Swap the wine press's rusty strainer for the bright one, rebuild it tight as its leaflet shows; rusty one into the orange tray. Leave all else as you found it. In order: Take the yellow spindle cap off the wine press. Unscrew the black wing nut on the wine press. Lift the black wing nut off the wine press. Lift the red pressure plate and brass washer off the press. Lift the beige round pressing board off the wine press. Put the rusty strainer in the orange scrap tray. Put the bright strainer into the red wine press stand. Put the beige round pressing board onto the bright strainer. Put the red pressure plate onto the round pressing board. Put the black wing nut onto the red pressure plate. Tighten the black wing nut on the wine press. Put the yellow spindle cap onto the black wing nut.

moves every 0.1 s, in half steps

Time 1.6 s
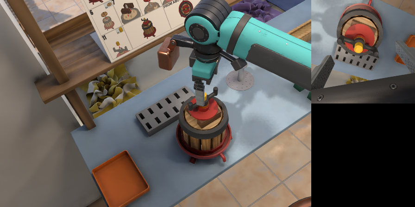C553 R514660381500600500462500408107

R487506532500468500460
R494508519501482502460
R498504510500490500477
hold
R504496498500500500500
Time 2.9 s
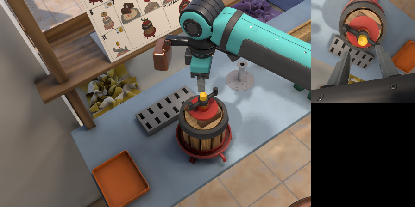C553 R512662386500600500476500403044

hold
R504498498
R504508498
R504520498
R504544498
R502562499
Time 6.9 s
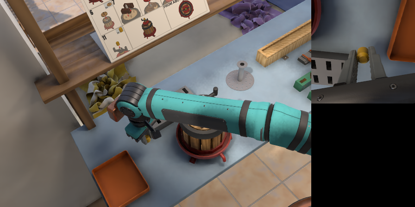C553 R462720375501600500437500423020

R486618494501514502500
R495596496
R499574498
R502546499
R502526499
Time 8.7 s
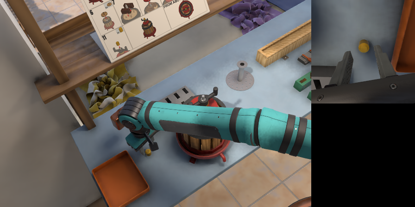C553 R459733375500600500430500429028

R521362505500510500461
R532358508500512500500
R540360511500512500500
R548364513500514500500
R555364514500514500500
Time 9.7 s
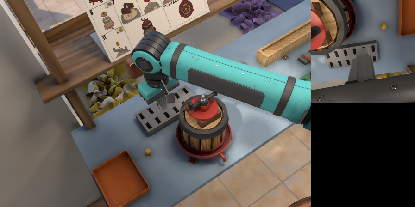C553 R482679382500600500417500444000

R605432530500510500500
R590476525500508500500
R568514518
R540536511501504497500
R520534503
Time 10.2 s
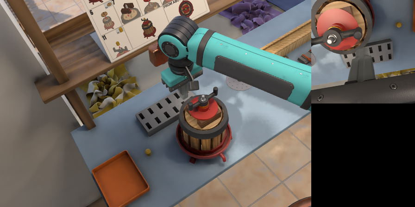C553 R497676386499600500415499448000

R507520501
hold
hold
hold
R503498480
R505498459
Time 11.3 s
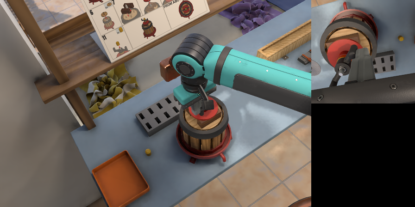C553 R508679372500600500415501448000

R626496533
R600496578
R567498609500500500500
R517496625
R471496624
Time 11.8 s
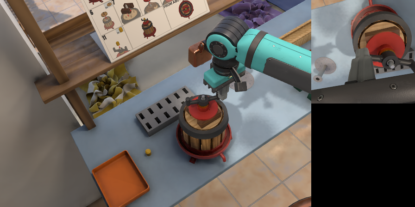C553 R526678387499600500415499448000

R424498599
R392498564
R375496512
R377496466
R402496418
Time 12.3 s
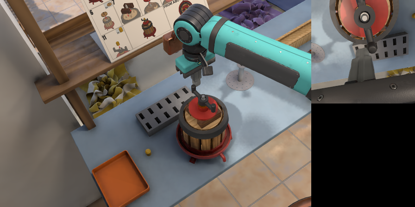C553 R505678398500600500415500448000

R436496389
R487494373
R533494374
R582494398
R613494431
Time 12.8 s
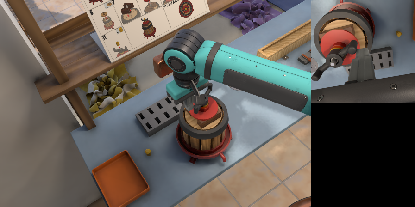C553 R502678374500600501415501448000

R628496482
R626496528
R601496575
R570496606
R521496625
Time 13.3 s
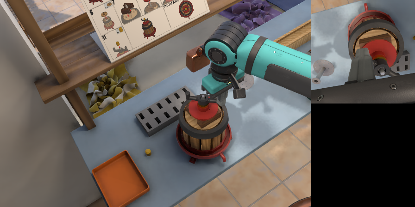C553 R525677381499600500415499448000

R475498624
R427498602
R394498570
R376496518
R374496472
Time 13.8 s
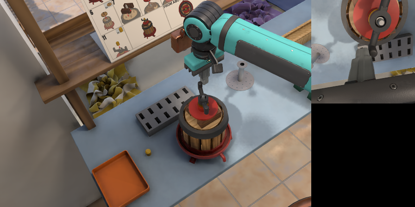C553 R514677400500600500415500448000

R398496423
R431496392
R484494372
R529494371
R578494395
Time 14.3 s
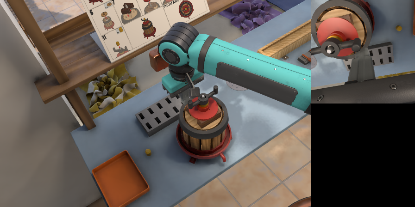C553 R499677379501600501415501448000

R609494428
R626496478
R628496523
R606496571
R574496605
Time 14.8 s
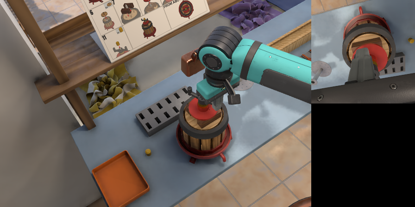C553 R520677374500600500415500448000

R524496626
R478496625
R430496603
R399498570
R393498525
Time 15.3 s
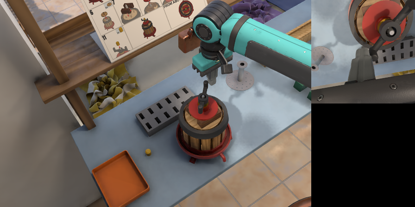C553 R517676399500600500415500448000

R405498492
R441496479
hold
R495496496
hold
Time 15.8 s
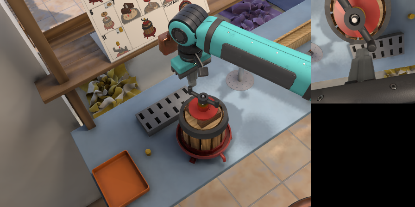C553 R504676398500600500415500448000

hold
R479498482
R461496460
R451496422
R468496393
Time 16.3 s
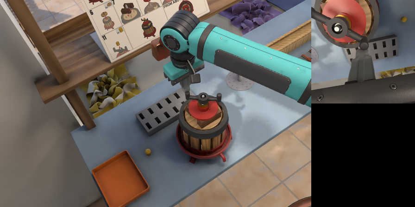C553 R498676390500600500415500448000

R511494376
R554494381
R597494414
R622496453
R629496508
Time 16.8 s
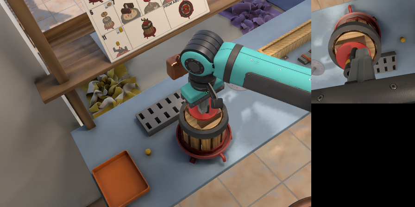C553 R513676371500600500415500448000

R620496552
R586496594
R548496620
R493496628
R449496618
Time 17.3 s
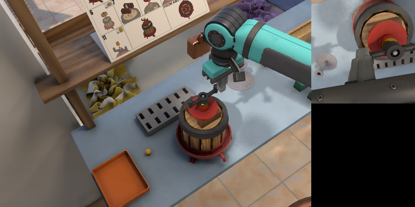C553 R525675392500600499415499448000

R404498583
R380498543
R373496486
R385496441
R419494398
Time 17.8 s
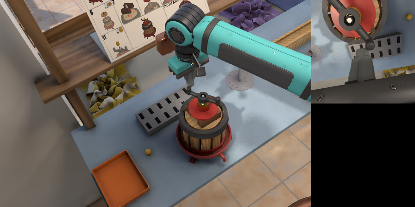C553 R503675397501600500415500448000

R459494377
R516494372
R560494382
R603496416
R624496457
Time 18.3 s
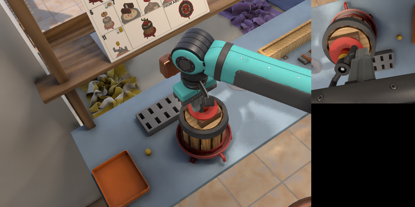C553 R508675371500600501415500448000

R629496513
R617496558
R582496599
R542498621
R487496625
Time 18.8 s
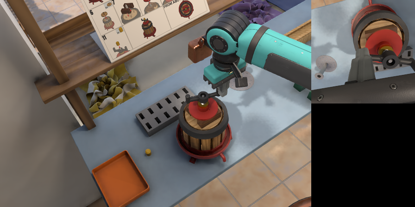C553 R526674384499600500415499448000

R444498611
R418498575
R416496538
R445484502
R477470478501500502540
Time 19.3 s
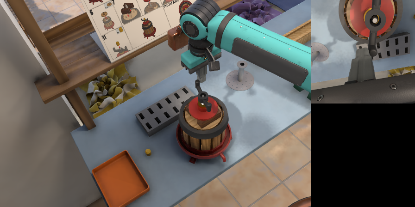C553 R511674399500600500415500448001

R501468443501500502540
R505478416501500502538
R502512419
R500544445
R501556477
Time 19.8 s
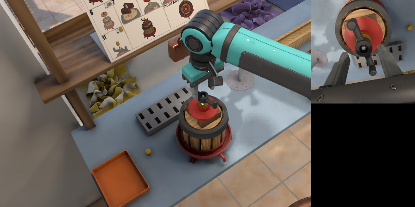C553 R512675386500600501415500448050

R502546492
R504524498
hold
hold
R504496498500500500460
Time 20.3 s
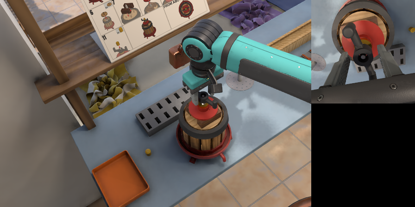C553 R512680386500600500415500448050

R504496498500500500460
R504496498500500500460
R502496499500500500469
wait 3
R504496498
hold
R504494498
hold
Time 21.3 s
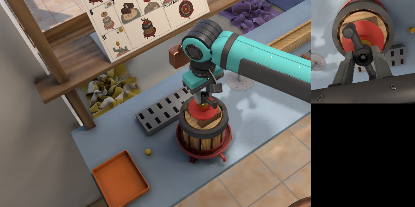C553 R512680386500600500415500448031

hold
R504482498
R503464496
R494438489500498500500
R482426478500496500500
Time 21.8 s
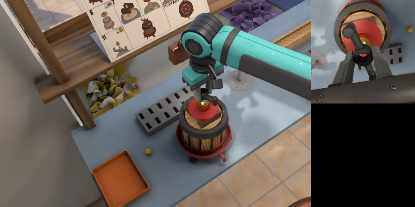C553 R511673385500600500415500448031

R459444456500494500500
R437478434500492500500
R419520416500492500500
R415548412498490501500
R417568413498490501500
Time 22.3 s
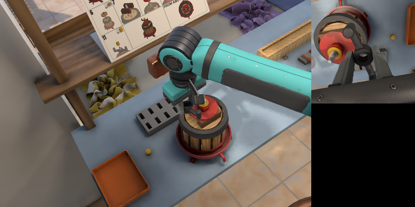C553 R496674370501600500418501443031

R423582419498488501500
R428594425498488501500
R435604433499488503500
R443612440499488503500
R452618448501488502500
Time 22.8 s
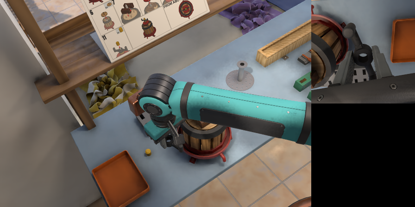C553 R483693357500600500423500436031

R464628458500488500500
R473634471500490500500
R486638482498490501500
R495636491499490503500
R503632496501492502500
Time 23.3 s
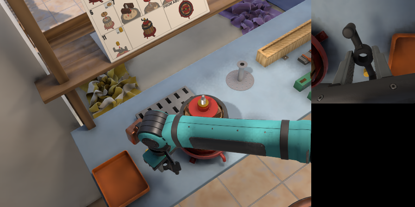C553 R477721350500600500428500430031

R504622498501492502500
R502600499
R503576501
R504546500
R504526500
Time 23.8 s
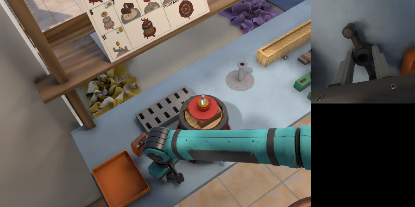C553 R477743350500600500431500428031

R502510499
R502504499500500500519
hold
hold
hold
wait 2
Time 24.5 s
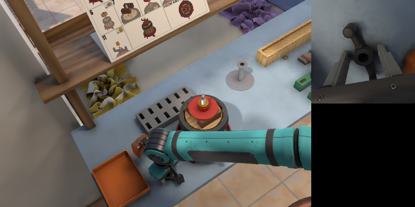C553 R477745350500600500431500428050

R502484499
R502466499
R502434499
R502408499500502500508
R502384499500504500500
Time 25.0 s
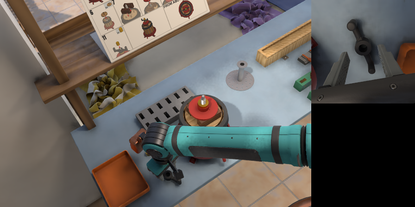C553 R477734350500600500431500428058

R504370498500506500500
R504364500500508500500
R505362502500510500500
R513364511500510500500
R524366519500510500500
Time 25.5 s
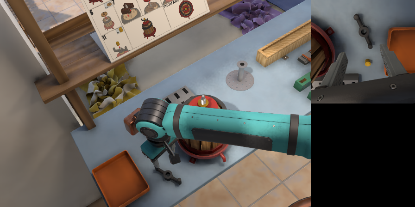C553 R478706351500600500426500432058

R537372530500510500500
R544378540500510500500
R550386548500510500500
R559392555500512500500
R567398562500512500500
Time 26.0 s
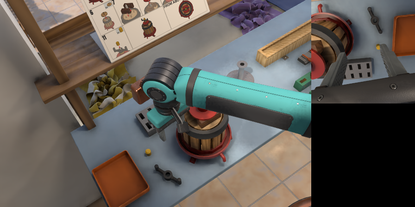C553 R487681361499600500421499439058

R575404569502512499500
R579416576501510497500
R583430578501510497500
R583448578500508500500
R581468575500508500500
